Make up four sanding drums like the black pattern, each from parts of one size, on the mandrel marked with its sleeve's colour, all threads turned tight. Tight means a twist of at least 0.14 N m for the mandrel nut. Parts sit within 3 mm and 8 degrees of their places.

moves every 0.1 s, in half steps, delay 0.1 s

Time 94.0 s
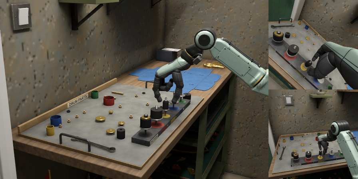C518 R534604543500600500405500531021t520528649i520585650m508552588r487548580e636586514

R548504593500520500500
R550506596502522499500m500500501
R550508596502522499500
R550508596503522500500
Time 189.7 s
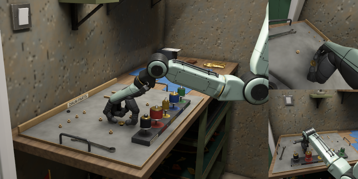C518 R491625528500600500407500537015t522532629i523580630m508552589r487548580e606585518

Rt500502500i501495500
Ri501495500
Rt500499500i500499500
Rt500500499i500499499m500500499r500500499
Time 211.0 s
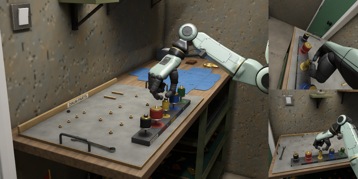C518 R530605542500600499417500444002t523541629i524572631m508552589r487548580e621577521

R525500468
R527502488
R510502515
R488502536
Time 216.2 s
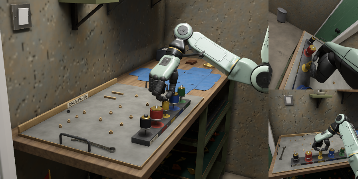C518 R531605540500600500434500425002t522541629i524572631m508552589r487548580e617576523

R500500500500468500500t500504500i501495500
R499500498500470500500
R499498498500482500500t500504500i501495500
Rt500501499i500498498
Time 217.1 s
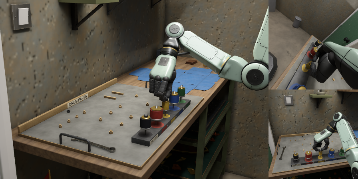C518 R531605539500600500454500411000t522542629i525569631m508552586r487548577e610575527

Rt501508496i501492496m500500497r500501497
Rt501509496m500501497
hold
R500502500500502500500t501510495i502491495m500501498r500501498
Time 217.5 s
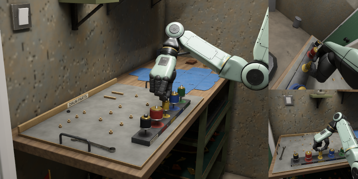C518 R531605539500600500454500411000t522543629i524569631m508553582r487549573e610575527

R500502500500506500500
R500502500500512500500t501511494i502490494m500500498r500501497
R500502500500514500500
R501500502500516500500t502512494i502489494m500500498r500501498
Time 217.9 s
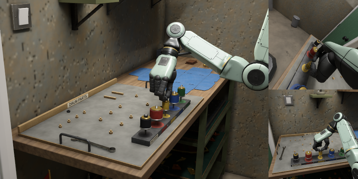C518 R531605539500600500450500413000t522543629i525569631m508554580r487550571e611576526

R501500502500520500500
R501500502500522500500m500500498r500501498
R501502502500522500500t502513493i502488493
R501502502500524500500
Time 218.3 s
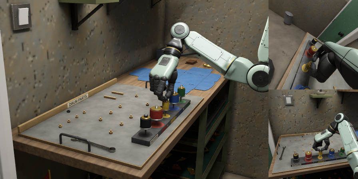C518 R531605540500600500438500421000t522543629i525569631m508554577r487551569e615576524

R501500502500526500500m500501499
R501502502500526500500t503513493
R500502503500526500500
R500502503500526500500
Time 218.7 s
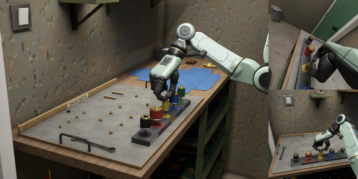C518 R531605540500600499424500435000t521543629i524569631m508554576r487552567e620577521

R501502502500526500500
R500502500500524500500
R500502500501520502500
R500502500501512502500
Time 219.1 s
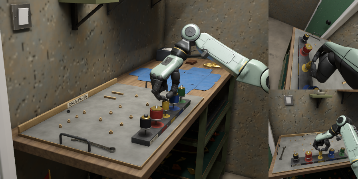C518 R531605540500600499413500450000t520542629i524569631m508554576r487552567e624577518

hold
hold
Rt504510495i502491496
Rt501504499i500497499
Rt500499500i500501500
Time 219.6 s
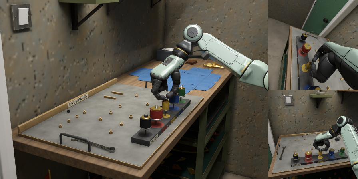C518 R531605540500600500411499455000t520542629i524569631m508554576r487552567e626577517

hold
Rt500498500
R500500500i500502500
Rt500496500i499504500
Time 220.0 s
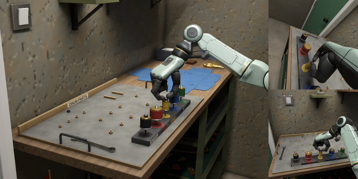C518 R531605540500600500411500455002t520541629i524570631m508554576r487552567e626577517

Rt500498500m500500501r500500501
Rt501499500m500499506r500498505
Rm500500507r500497508
Rm500500507r500497508
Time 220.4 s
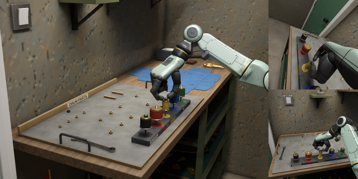C518 R532605540500600500411500455006t521539629i524574631m508554579r487550571e626577517

Rt501501499m500500506r500499506
Ri500499499m500500503r500500504
Rm500500503r500500503
Rm500500502
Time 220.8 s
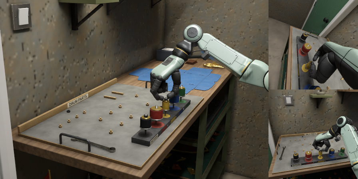C518 R531605540500600500411500455005t522540628i524574631m508554586r487548579e626577517

R500500500500498500500
R502500499500488500500m500499502
R502500499500476500500
R499500498499472498500
R497500500499470498500m500500501
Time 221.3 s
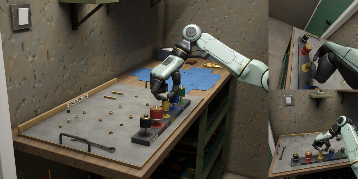C518 R532605540499600500415499447004t522540628i524573630m508553589r487548580e624577519

R499500498500470500500
R500500500500472500500t500501500i500499500
R502500499500472500500t500504500i500495500
R500498500500472500500
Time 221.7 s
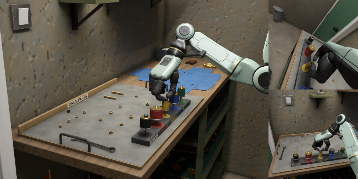C518 R531605540500600500430500429004t522540628i524573630m508553589r487548580e618576522

Rt500504500i500495500
R497500500500496500500t500498500i500498500
Rt501502498i501496498m500500499r500500499
Rt501507496i501493496m500499496r500500497
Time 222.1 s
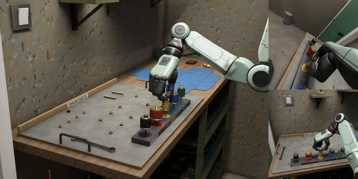C518 R531605540500600500439499420000t522542629i524569631m508553589r487548580e615576524

Rt502511495i502490494r500500496
Rm500500496
Rt501512495i502489494m500500496r500500497
Rm500500496r500500497
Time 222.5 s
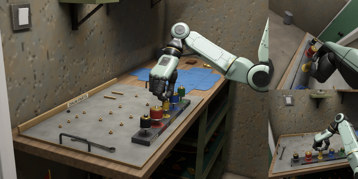C518 R531605540500600500439500420000t522542628i524568631m508552585r487548576e615576524

Rm500500496r500500497
Rt502512494m500500496r500501497
R500500500500502500500m500500496r500501497
R500500500500506500500
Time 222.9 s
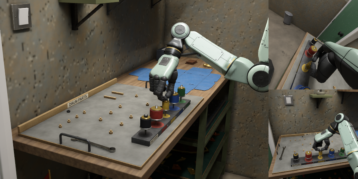C518 R531605540500600500439500420000t522542629i524569631m508552580r487549572e615576524

R500500500500512500500m500501498r500501497
R501500502500514500500
R501500502500516500500
R500500500500520500500m500501499r500502499
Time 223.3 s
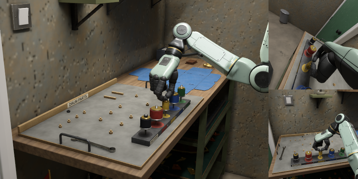C518 R531605540500600500434500425000t521543629i524569631m508553577r487550569e616576523

R501500502500522500500
R501500502500522500500
R501502502500524500500
R501502502500526500500
